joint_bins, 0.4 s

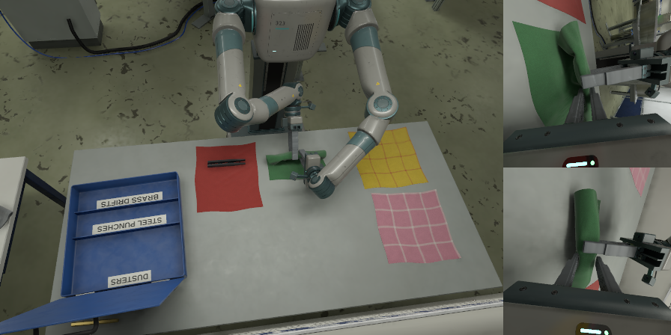R joints 89 7 -123 135 31 -103 46, 508 -22 931, 74 -1 -67, 67 0 74, 42. L joints 81 5 -108 57 135 -105 -39, 505 15 928, -81 0 -58, -58 0 81, 14. Torso joints 754. Base. Camera 1103 -310 2045, -45 9 -89, 12 99 4

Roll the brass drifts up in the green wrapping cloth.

128 129 128 127 128 129 127 85 128 128 128 128 128 128 128 17 128 128 128 128
